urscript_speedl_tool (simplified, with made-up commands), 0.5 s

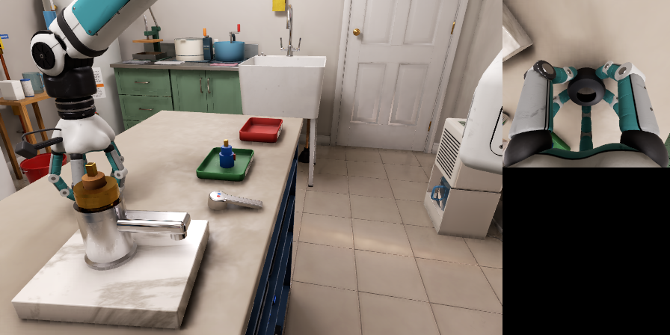R -303 304 551, 0 100 0, -12 0 99, 52, tips 0 -36 146, 35 -11 146, 20 28 146, -19 26 146, -32 -10 146. Base. Camera 333, 0 43 90, 100 1 0

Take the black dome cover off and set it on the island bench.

speedl(in_tool([0.000, -0.001, 0.015, -0.01, 0.00, 0.02]), a=5)
rq_move(194)
set_thumb([0.000, -0.037, 0.019])
set_index([0.052, -0.015, 0.033])
set_middle([0.032, 0.043, 0.033])
set_ring([-0.029, 0.041, 0.032])
set_little([-0.052, -0.018, 0.037])
set_base([0.000, 0.000, 0.000])
